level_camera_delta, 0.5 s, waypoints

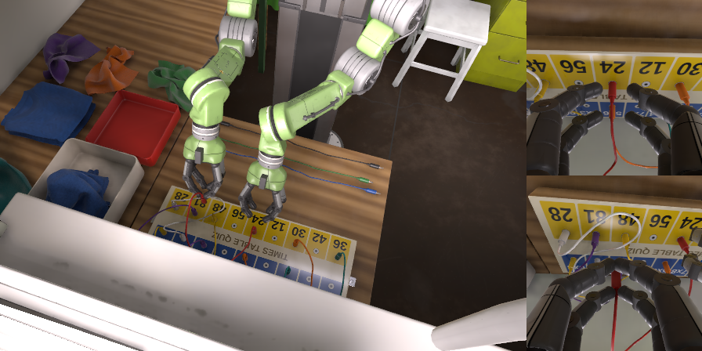R -130 780 390, -9 88 -46, 98 0 -20, 0, tips 18 -5 147, 18 7 147, -18 11 147, -18 -7 147. L 9 837 354, -15 88 -46, 95 0 -31, 25, tips 18 21 146, 18 -21 147, -18 -21 147, -18 21 147. Base. Camera 942, 2 88 48, 100 -2 0

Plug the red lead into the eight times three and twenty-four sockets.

R519499465498504501501t500505498i500493497m500493497r500506497 L538450457501506500501t500500500i500500500m500500500r500500500 B500500500
